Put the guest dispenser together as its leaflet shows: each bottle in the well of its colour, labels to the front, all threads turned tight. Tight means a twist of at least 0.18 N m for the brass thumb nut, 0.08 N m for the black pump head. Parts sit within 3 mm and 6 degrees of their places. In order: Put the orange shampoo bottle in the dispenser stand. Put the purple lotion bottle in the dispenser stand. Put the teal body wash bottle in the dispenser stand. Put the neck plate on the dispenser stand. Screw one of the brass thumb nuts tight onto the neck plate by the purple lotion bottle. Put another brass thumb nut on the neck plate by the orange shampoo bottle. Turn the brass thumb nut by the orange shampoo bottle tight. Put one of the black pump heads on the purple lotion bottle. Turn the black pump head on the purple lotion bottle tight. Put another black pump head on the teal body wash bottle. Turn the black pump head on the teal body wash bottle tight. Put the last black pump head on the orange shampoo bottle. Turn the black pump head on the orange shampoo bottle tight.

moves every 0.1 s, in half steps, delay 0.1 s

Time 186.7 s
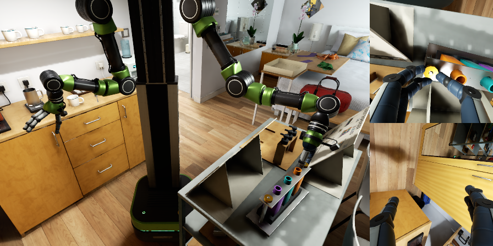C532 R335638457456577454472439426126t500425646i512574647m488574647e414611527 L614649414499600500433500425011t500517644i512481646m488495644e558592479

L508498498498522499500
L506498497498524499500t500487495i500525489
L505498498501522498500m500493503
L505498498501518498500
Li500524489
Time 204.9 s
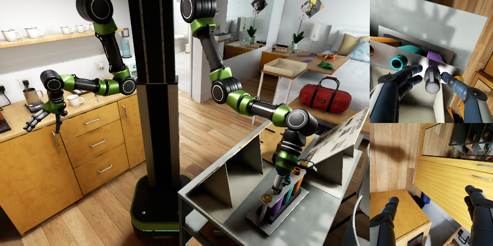C532 R336638457455577454472439426126t500425646i512574647m488574647e414611527 L577647382500600502449502414035t500527645i512475646m488475646e540596469

L497496496495388497500t500496500i500504500m500504500
L499496497495446497500t500495500i500504500m500504500
L498496499496524498500t500497500i500502500m500502500
L498498504500588500500t500493498i500505499m500505499
L500500504500632500500t500484494i500513496m500513496
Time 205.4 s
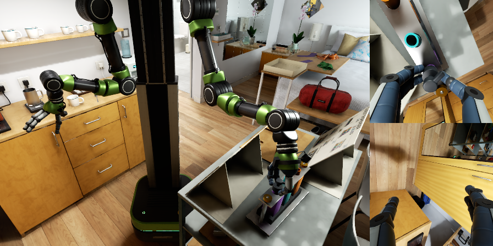C532 R336638457456577454472439426126t500425646i512574647m488574647e414611527 L577647382500600500505500400027t500523646i512478647m488478647e534600473

L499498502499652502500t500476489i500519493m500519493
L499498502497658501500t500479490i500515494m500516494
L497496501496662503500t500484494i500511496m500512496
L499496502498662504500t500495499i500504499m500504499
L496494503500654504500t500502501i500499500m500499500
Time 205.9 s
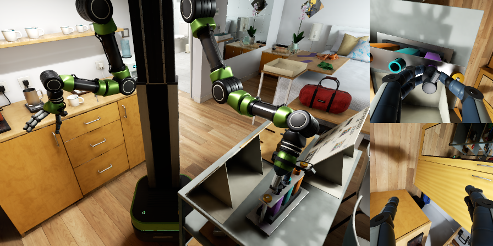C532 R336638457456577454472439426126t500425646i512574647m488574647e414611527 L577647382502600501417502444022t500520644i512481646m488481646e544589462

L495494504500614504500t500503500i500498500m500498500
Lt500503500i500496500m500496500
Lt500503500
hold
Li500497500m500498500
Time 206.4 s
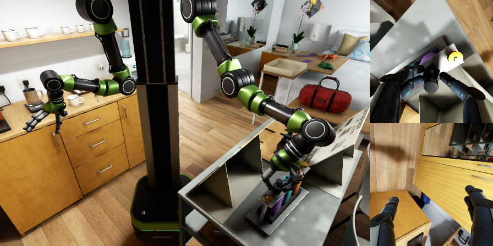C532 R336638457456577454472439426126t500425646i512574647m488574647e414611527 L577647382500600500400500500030t500525645i512478646m488477646e548581455

Lm500498500
Lt500501501i500498501
L497498501502502501500
L497496501502494501500i500499501
L499496502500452500500t500501500m500499501
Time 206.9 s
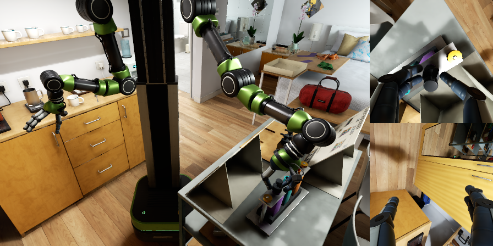C532 R336638457456577454472439426126t500425646i512574647m488574647e414611527 L577647382500600500400500501035t500526646i512475647m488475646e549580454

L499496502501404498500
L498498504501366498500
L496496503500348500500
L496496503497342501500
L497496501497340501500
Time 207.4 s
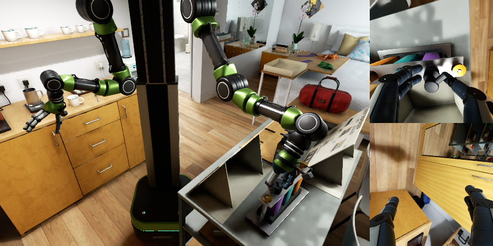C532 R336638457455577454472439426126t500425646i512574647m488574647e414611527 L577647382501600502417502444036t500527646i512474647m488474647e544590463

L496498500496340498500
L498496499496348498500t500496500i500505500m500505500
L497496496495390497500t500495500i500506500m500506500
L499496497495444497500t500495500m500506500
L498498499498522499500t500499500i500501500m500502500
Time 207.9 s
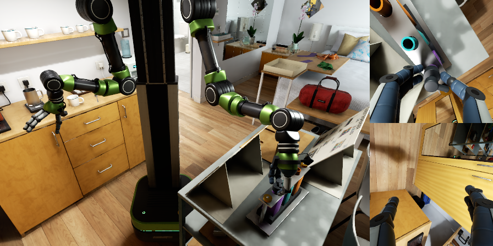C532 R336638457456577454472439426126t500425646i512574647m488574647e414611527 L577647382499600501510501401028t500524646i512478647m488478647e533600474

L498500504500588500500t500493498i500506498m500506498
L499498502500632500500t500488496i500510497m500509497
L499498502497652501500t500488496m500509497
L499496502496658503500t500488496i500509497m500509497
L497496501498662504500t500491497i500507498m500507498
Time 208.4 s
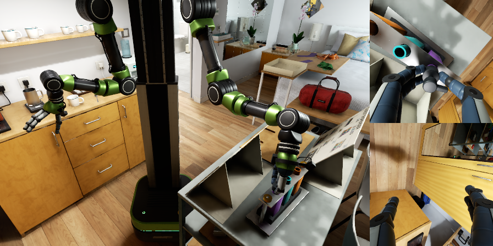C532 R336638457456577454472439426126t500425646i512574647m488574647e414611527 L577647382501600502449502414023t500521645i512481646m488481646e540595468

L497496501498662504500t500497499i500502499m500502499
L495494502499646506500t500501500i500499500m500499500
L495494502500564504500t500502500i500498500m500498500
L496496503500470504500t500503500i500497500m500497500
L498496504499396502500t500504500i500496500m500496500
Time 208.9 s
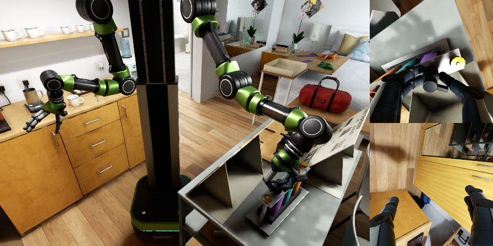C532 R336638457456577454472439426126t500425646i512574647m488574647e414611527 L577647382501600500402501482027t500523645i512479646m488479646e547585458

L498496504500358500500
L496496503500344500500
L495496502498340499500
L496498500496340498500i500499500m500498500
L498498499496348498500t500497500i500504500m500504500
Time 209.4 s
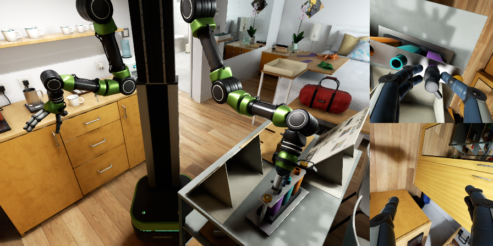C532 R336638457455577454472439426126t500425646i512574647m488574647e414611527 L577647382500600503459502409034t500527645i512475646m488476646e537598471

L497496496495388497500t500496500i500505500
L499496497495444497500
L497498501496522498500t500496500i500504500m500503500
L498498504500588500500t500501500i500501500m500500501
L500498504500632500500t500491497i500507498m500507498
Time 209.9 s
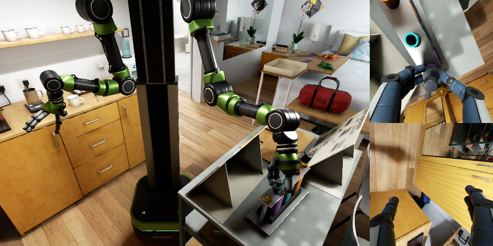C532 R336638457456577454472439426126t500425646i512574647m488574647e414611527 L577647382500600501505501400026t500523645i512479647m488480646e534600473

L500498500499652502500t500482493i500514495m500514495
L498498499498658504500t500478490i500517493m500517493
L497496501498662504500t500484494i500512496m500511496
L496496503497662505500t500496499i500504499m500504499
L496494503499646506500t500502501i500499500m500499500
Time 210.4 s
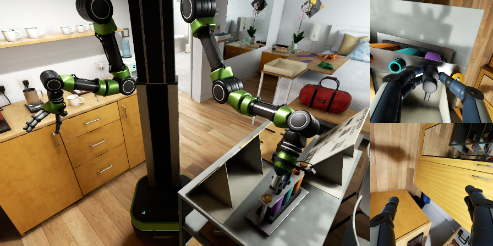C532 R336638457456577454472439426126t500425646i512574647m488574647e414611527 L577647382502600501417502444022t500521644i512481646m488481646e544589462

L495494502500564504500t500504500i500498500m500497500
L495496502501470503500t500504500i500496500m500496500
L496498503500394500500t500503500
L498496504500358500500t500501500
L498496504497344501500i500497500m500497500
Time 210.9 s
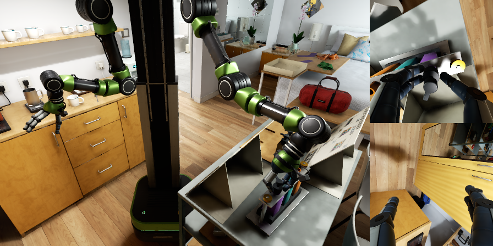C532 R336638457455577454472439426126t500425646i512574647m488574647e414611527 L577647382501600501412502453031t500526644i512477646m488477646e544590463

L496496503497340501500t500500501
L496498500496338500500t500501501i500498500
L496496498496346498500
L497496496495388497500
L499494497495436497500
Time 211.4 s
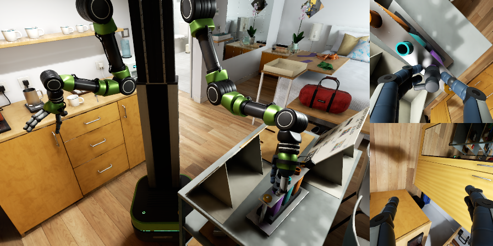C532 R336638457456577454472439426126t500425646i512574647m488574647e414611527 L577647382499600502499502400035t500527645i512475646m488475646e534600473

Lm500499500
hold
hold
hold
L499500502t500496500i500504500m500503500
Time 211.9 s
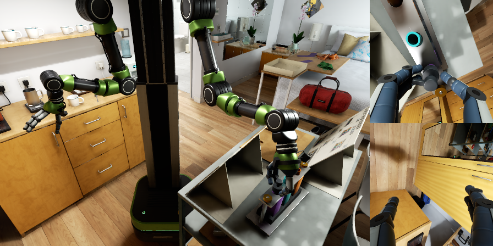C532 R336638457456577454472439426126t500425646i512574647m488574647e414611527 L577647382500600500518500402035t500527645i512475646m488474646e533601474

L501500503500510500500t500495500m500504500
L501500503502550501500i500504500
L500498504502596501500t500496500i500504500m500504500
L498498504500632500500t500500501m500504500
L499498502497650501500t500495498i500503499m500502499
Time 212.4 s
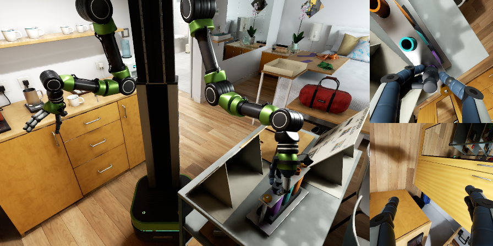C532 R336638457456577454472439426126t500425646i512574647m488574647e414611527 L577647382500600502478502402026t500523646i512480646m488479646e536599472

L499498502496658503500t500485494i500509497m500509497
L497496501498660504500i500509497
L497496501498662504500t500496500i500502500m500503500
L496494503500646504500t500503502i500498501m500499501
L496494503500564504500t500505501i500497500m500497500
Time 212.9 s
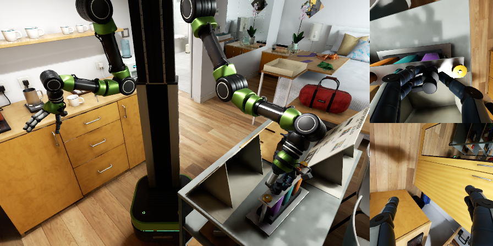C532 R336638457456577454472439426126t500425646i512574647m488574647e414611527 L577648382502600500404502472025t500522646i512480646m488479646e546586459

L496496503501470503500t500505500i500496500m500496500
L498498504500394500500t500505500i500496500m500495500
L498496504500358500500t500503500i500496500m500497500
L498496504498344499500
L497496501497340501500i500498500m500499500
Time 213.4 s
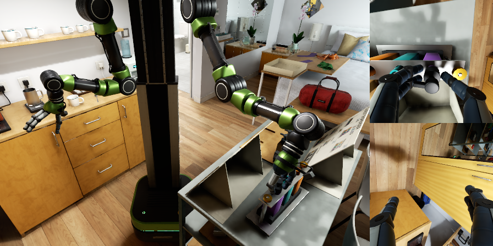C532 R336638457455577454472439426126t500425646i512574647m488574647e414611527 L577648382501600502424502435035t500528646i512475646m488475646e544590464

L496496500496338500500t500499499
L496496498496346498500t500495499i500504500m500503500
L497496496495388497500t500494500m500504501
L499496497495444497500i500504500
L498498499496522498500t500495500i500504500m500504500
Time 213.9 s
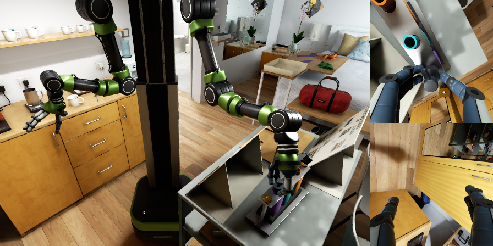C532 R336638457456577454472439426126t500425646i512574647m488574647e414611527 L577647382500600501514501401028t500523646i512478646m488477647e533600474

L499498502500588500500t500495498i500504499m500504499
L501498503500632500500t500487495i500510497m500510497
L499498502499652502500t500481492i500515495m500514495
L499498502496660503500t500481492i500515495
L499496502496662503500t500486495i500511497m500510497
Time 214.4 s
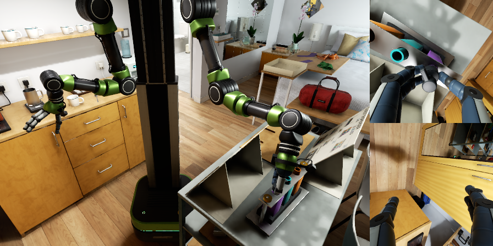C532 R336638457456577454472439426126t500425646i512574647m488574647e414611527 L577648382501600502440502420022t500520644i512480646m488481646e540595468

L499496502498662504500t500496499i500504499m500503499
L497494501500646504500t500501500i500499500m500499500
L497494501500566504500t500503500i500497500m500497500
L497496501500472504500t500503500i500496500m500496500
L499498502499396502500t500503500
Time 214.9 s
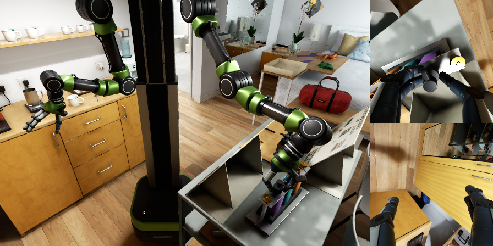C532 R336638457456577454472439426126t500425646i512574647m488574647e414611527 L577648382501600501403501476029t500524645i512477646m488479646e547585458

L498496504500358500500
L495496504498344499500
L495496502498340499500m500499500
L496496500496338500500m500498500
L498496499496346500500t500497501i500503501m500503501
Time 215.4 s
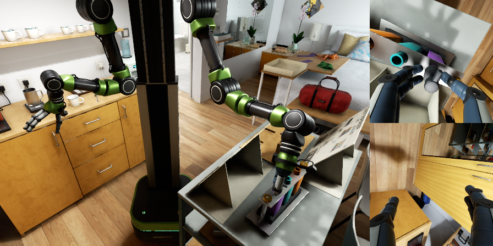C532 R336638457456577454472439426126t500425646i512574647m488574647e414611527 L577648382500600503470503405033t500526645i512475646m488476646e537598471

L497496496495388497500t500496501i500504501
L499496497496446498500i500504500m500504500
L497498501498524499500t500497499
L498500504500588500500t500492497i500507498m500506498
L498500504500632500500t500486494i500511496m500510496
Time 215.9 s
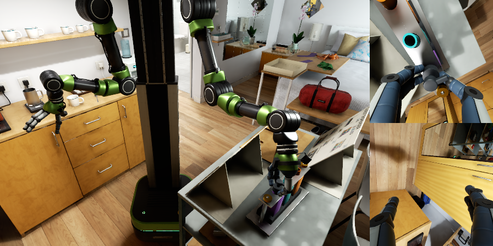C532 R336638457456577454472439426126t500425646i512574647m488574647e414611527 L577648382500600501505501400026t500522646i512478647m488480647e533600474

L500498500497652501500t500485494i500512496m500511496
L500496500496660503500i500512496
L499496502496662503500t500489496i500509497m500508497
L497494501498662504500t500496499i500503499m500503499
L497494501500654504500t500501500i500499500m500499500
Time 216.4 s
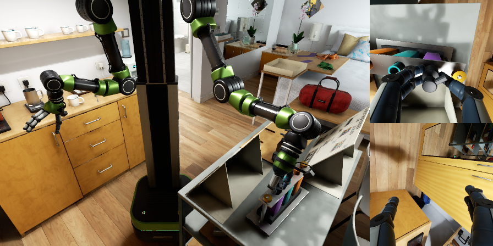C532 R336638457456577454472439426126t500425646i512574647m488574647e414611527 L577648382502600501412502453023t500521644i512479646m488481646e544589462

L497494501500614504500t500502500i500498500m500498500
L495494502t500503500i500497500m500497500
Li500497500m500497500
L495496504501510503500t500502500
L497496505t500501500i500498500m500498500
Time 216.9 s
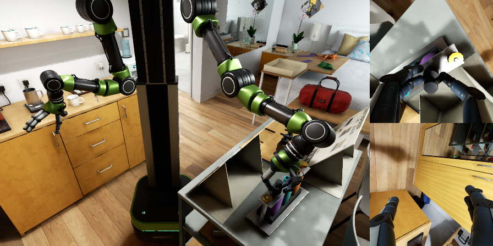C532 R336638457456577454472439426126t500425646i512574647m488574647e414611527 L577648382501600500400501500030t500524645i512476646m488478646e548581455

Lt500501500m500498500
Lt500502500m500498500
Lt500502501i500499500m500498501
hold
L498496504501492498500
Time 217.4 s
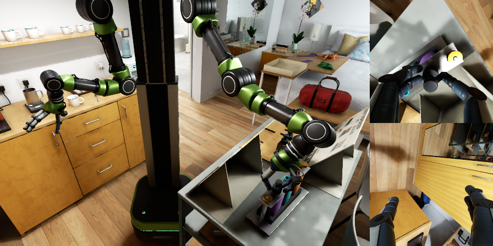C532 R336638457456577454472439426126t500425646i512574647m488574647e414611527 L577648382500600500400500501035t500527645i512474646m488475647e549580454

L498496504499452497500
L499498502499404497500
L498498504498366499500
L498496504497348501500
L496496503497342501500
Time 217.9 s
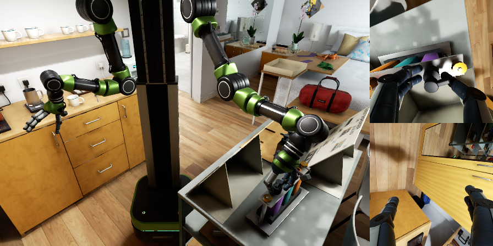C532 R336638457455577454472439426126t500425646i512574647m488574647e414611527 L577648382501600501417502444036t500527646i512474646m488474647e544591464

L497496501497340501500
L496498500497338501500
L498496499496346498500t500496500i500504500m500505500
L496496498495388497500t500495500i500505500
L499496497495446497500t500495500m500505500
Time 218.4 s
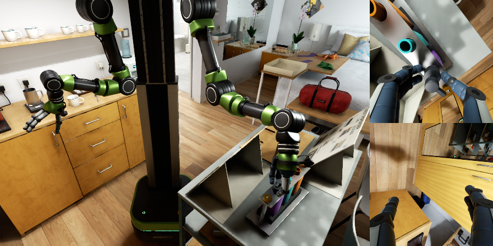C532 R336638457456577454472439426126t500425646i512574647m488574647e414611527 L577647382500600502507502400030t500524646i512477646m488477647e534600474

L498498499496524498500t500495500i500505500m500504500
L499500502500588500500t500493498i500504499m500505499
L500500504500630500500t500486495i500510497m500510497
L499498502499652502500t500484494i500512496m500512496
L499498502499660502500t500486494i500511496
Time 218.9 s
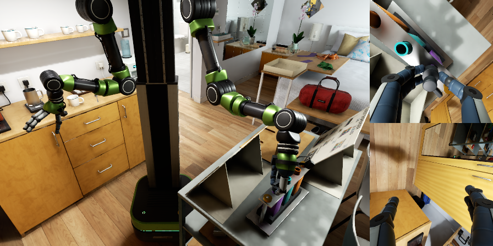C532 R336638457456577454472439426126t500425646i512574647m488574647e414611527 L577648382501600502469502405023t500520645i512480646m488481646e536599472

L499496502498662504500t500489496i500509497m500509497
L499496502498662504500t500497499i500503499m500503499
L496496503500646504500t500501500i500499500m500499500
L496496503500566504500t500502500i500497500m500497500
L497496501500470504500t500503500i500496500m500496500
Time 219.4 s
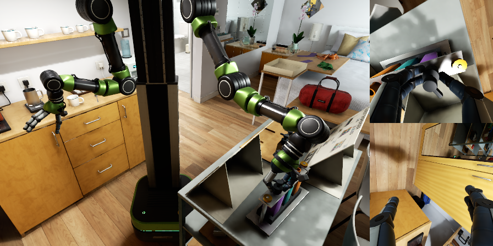C532 R336638457456577454472439426126t500425646i512574647m488574647e414611527 L577648382501600500402501482026t500522645i512479646m488480646e547584457

L498498504499396502500t500504500i500496500m500496500
L498496504500358500500
L495496504498344499500m500498500
L495496502497340501500
L496496500496338500500
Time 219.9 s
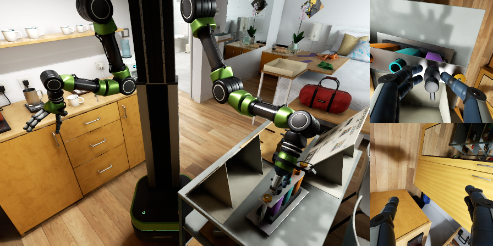C532 R336638457455577454472439426126t500425646i512574647m488574647e414611527 L577648382501600502449502414034t500526645i512475646m488476646e539596469

L497496496496346500500t500497500i500503500m500504500
L497496496495390497500t500496500i500504500m500505500
L499496497496446498500
L497498501498524499500t500496500i500504500m500503500
L498500504500588500500t500497499m500503499
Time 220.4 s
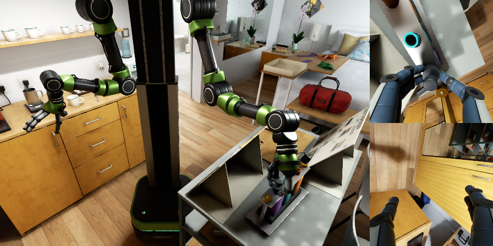C532 R336638457456577454472439426126t500425646i512574647m488574647e414611527 L577648382500600501510501401026t500523645i512478646m488480647e533601474

L500500504500630500500t500487495i500510497m500511496
L499498502497652501500t500478490i500517493m500518493
L500498500497660501500i500516494
L498496499498662504500t500485494i500511496m500512496
L497496501498662504500t500495499i500504499m500504499
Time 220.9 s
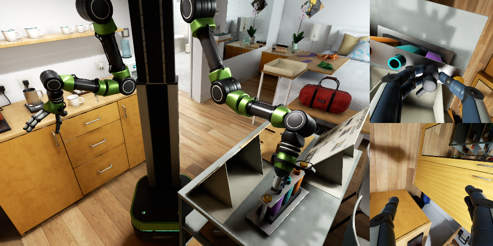C532 R336638457456577454472439426126t500425646i512574647m488574647e414611527 L577648382502600501424502435022t500520644i512481646m488482646e542592465

L496494503500646504500t500502500i500499500m500499500
L496494503500566504500t500503500i500498500m500498500
L497496501500470504500t500503500i500496500m500496500
L498498504499396502500t500502500m500497500
L498496504500358500500
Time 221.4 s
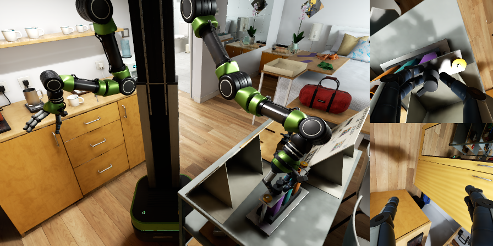C532 R336638457456577454472439426126t500425646i512574647m488574647e414611527 L577648382501600501408501461029t500524644i512477646m488479646e546588461

L495496504498344499500
L495496502497340501500
L496498500496338500500i500499500m500498500
L497496496496346500500
L497496496495388497500
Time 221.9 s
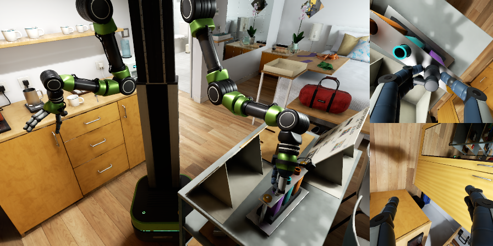C532 R336638457456577454472439426126t500425646i512574647m488574647e414611527 L577648382500600502491502400032t500525644i512475646m488477646e535599473

L499496497495436497500
Lm500499500
Lt500501501
Lm500498500
Lt500501501i500499501
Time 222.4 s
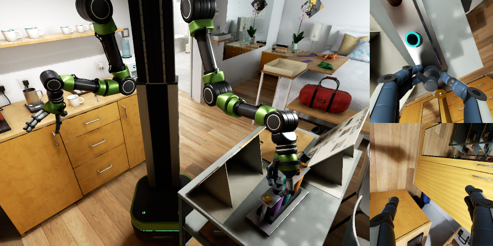C532 R336638457456577454472439426126t500425646i512574647m488574647e414611527 L577648382500600500519500402034t500526645i512475646m488475646e532601474

Lt500497501i500503501m500503501
Lt500496501i500504501
L498498504502510501500t500495500i500505500m500504500
L498498504502550501500t500498500i500502500m500502500
L498498504501598503500t500493498i500505499m500505499
L499498502499634502500t500487495i500510497m500510497
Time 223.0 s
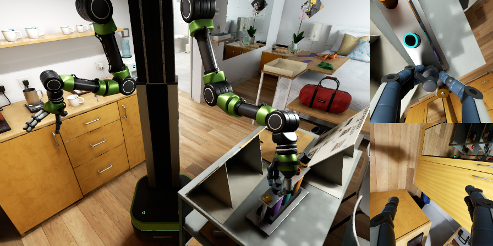C532 R336638457456577454472439426126t500425646i512574647m488574647e414611527 L577648382500600501498501400026t500522646i512479647m488479647e534600473

L499498502499652502500t500482493i500514495m500513496
L499496502496658503500t500484494i500511496m500511496
L499496502498662504500t500488496i500509497m500508497
L499496502498662504500t500496499i500503499m500503499
L496494503499646506500t500501500i500499500m500499500
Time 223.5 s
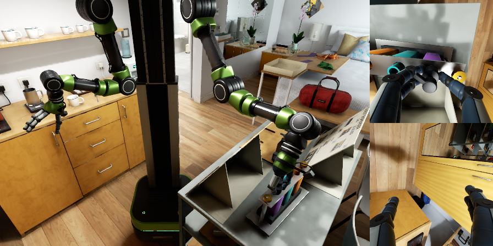C532 R336638457456577454472439426126t500425646i512574647m488574647e414611527 L577648382502600501411502454023t500521645i512480646m488480646e545589462

L496494503500564504500t500503500i500498500m500498500
L496496503500470504500t500503500i500496500m500496500
L498496504500394500500t500503500i500496500m500496500
L498496504500358500500
L496496503500344500500
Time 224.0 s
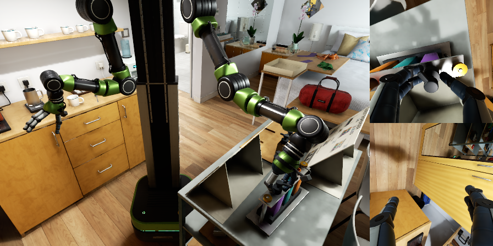C532 R336638457455577454472439426126t500425646i512574647m488574647e414611527 L577648382501600501417502444032t500525645i512476646m488476646e544590464

L495496502497340501500t500501500
L496498500498338499500i500499500
L498498499496346498500t500497500i500504500m500503500
L497496496495388497500t500496500i500505500m500504500
L499496497495446497500
